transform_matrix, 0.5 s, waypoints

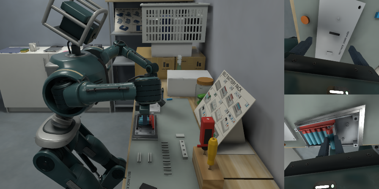R 328 30 71, 0 26 -97, -1 -97 -26, 17. L 366 335 47, 0 0 -100, 100 -5 0, 110. Base. Camera 355 -1007 643, -4 92 -38, 100 3 -1
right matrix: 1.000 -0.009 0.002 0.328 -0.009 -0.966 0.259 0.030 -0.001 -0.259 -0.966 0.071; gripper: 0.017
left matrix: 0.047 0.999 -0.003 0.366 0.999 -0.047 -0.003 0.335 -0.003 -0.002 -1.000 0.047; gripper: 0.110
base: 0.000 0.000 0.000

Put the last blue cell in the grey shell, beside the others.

right matrix: 1.000 0.005 -0.001 0.328 0.005 -0.964 0.266 0.032 0.000 -0.266 -0.964 0.065; gripper: 0.011
